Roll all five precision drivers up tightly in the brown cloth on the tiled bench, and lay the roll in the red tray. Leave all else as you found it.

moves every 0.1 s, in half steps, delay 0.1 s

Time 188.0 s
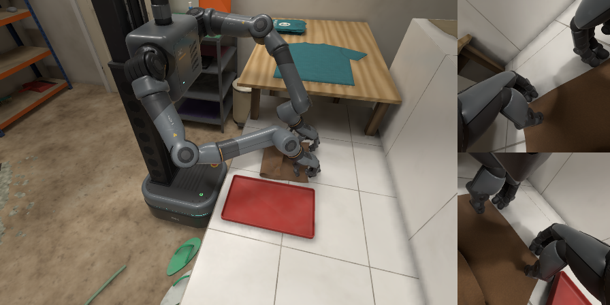C544 R571688417501600500600499507029t516524623i526569625m506568625r487541566e459642397 L582688454503599510400502507031t516476623i526429624m506429624r487459566e531580511

R489508499t501503501i499495500m500494500 L487506503500500500500i500504500m500504500
R489508499t500502501i499495500m500494500 L486508502t500498501i500504500m500504500
R488510498t500502501i499494500m500494500 L488508501m500504500
R488510496t500503500i499494499m500494499 L488508501t500498501i500504500m500504500
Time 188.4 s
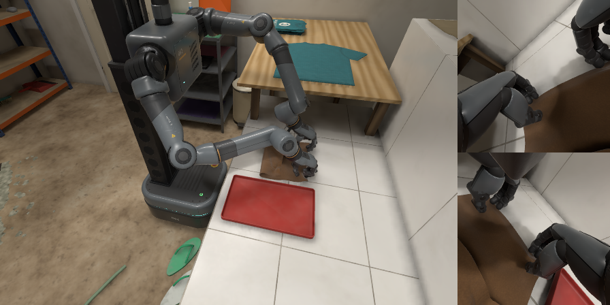C544 R570688417501600500600499507016t516530623i525563625m506561625r487541566e457642397 L580688455504599510400503507021t516471623i525432624m506434624r487459566e531578511

R490510497t500503500i499494499m500494499 L490508502t500498500i500504500m500504500
Rt500502501i499495500m500494500 L490508502t500498500i500504500m500504500
R495508497t500502501 Lt500498501i500505500m500505500
Rt500502501i500496500m500495500 Li500505500m500505500
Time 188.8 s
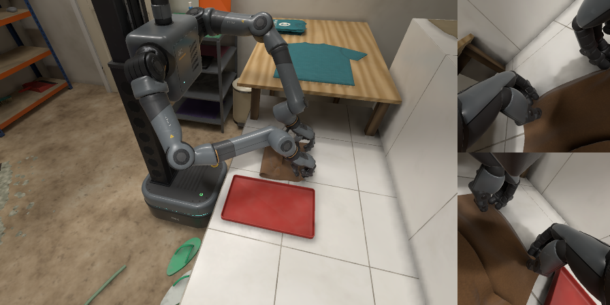C544 R568688417501600500600499507005t517535623i524558625m506554625r487541566e456642397 L579688455504599509400503507014t517468623i525434625m506439624r487459566e531578511

Rt500504500i499494499m500494499 Lt500497500i499506499m500505500
R498510499t500504500i499494499m500494499 Lt500496500i499506500m500505500
Rt500505500i499493500 Lt500496500m500505500
Rt500501499i499493499 L499508502t501496500i500505500m500505500
